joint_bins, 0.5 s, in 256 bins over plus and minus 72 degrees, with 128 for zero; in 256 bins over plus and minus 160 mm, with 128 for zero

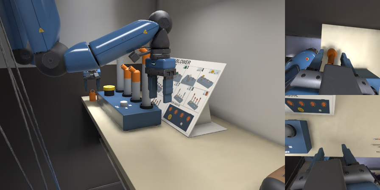R joints 23 4 111 0 -113 -22, 434 -360 167, 3 -1 -100, -1 -100 1, 60. L joints 1 1 96 -19 -89 70, 475 295 75, 11 33 -94, 95 -32 0, 58. Torso joints 786. Base. Camera 2 -846 330, 58 78 -24, 80 -60 1

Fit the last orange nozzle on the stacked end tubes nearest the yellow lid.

128 128 128 128 128 128 163 128 129 113 128 141 132 157 128 128 128 128
